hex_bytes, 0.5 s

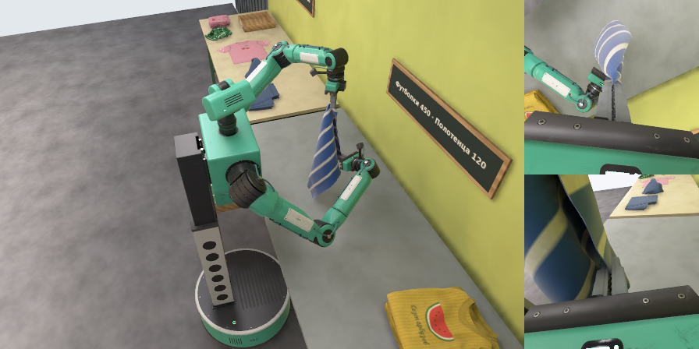R 294 1192 1410, -56 26 78, 81 1 58, 2. L 253 893 1401, 0 100 0, 45 0 89, 2. Base. Camera 2297, -4 68 74, 100 6 0

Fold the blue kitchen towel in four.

7DD7B371B7B775681CF3D7FB84B8027F67E0789FFF800800800
